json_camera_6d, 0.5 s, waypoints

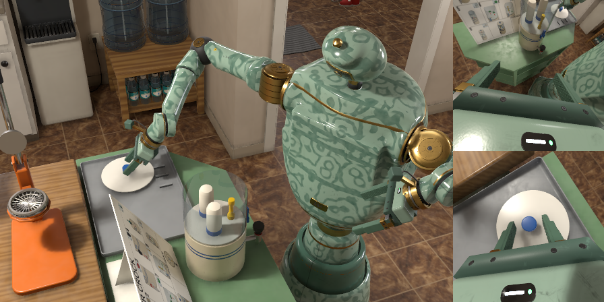R -324 47 1817, -63 62 47, -6 -65 76, 54. L 316 141 1279, -72 34 61, 33 -60 73, 110. Base. Camera 1266, 2 -76 -65
{"right": {"position": [-0.324, 0.047, 1.817], "rotation": [-0.776, -0.450, -0.441, -0.059, -0.645, 0.762], "gripper": 0.054}, "left": {"position": [0.316, 0.141, 1.279], "rotation": [-0.615, -0.721, -0.320, 0.331, -0.604, 0.725], "gripper": 0.110}, "base": [0.000, 0.000, 0.000]}

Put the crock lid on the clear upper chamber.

{"right": {"position": [-0.327, 0.058, 1.825], "rotation": [-0.778, -0.445, -0.443, -0.060, -0.650, 0.758], "gripper": 0.054}, "left": {"position": [0.316, 0.140, 1.279], "rotation": [-0.614, -0.721, -0.320, 0.331, -0.604, 0.725], "gripper": 0.110}, "base": [0.000, 0.000, 0.001]}
